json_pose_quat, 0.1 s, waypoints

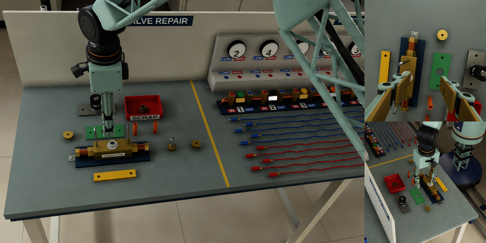R 754 545 105, -1 0 -100, 100 0 -1, 72. Camera 5 567 876, 66 -23 -71, -21 -97 12
{"arm": {"position": [0.754, 0.545, 0.105], "rotation": [0.001, -0.708, -0.706, 0.003], "gripper": 0.072}}

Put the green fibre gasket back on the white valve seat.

{"arm": {"position": [0.790, 0.552, 0.073], "rotation": [-0.001, -0.709, -0.706, 0.001]}}
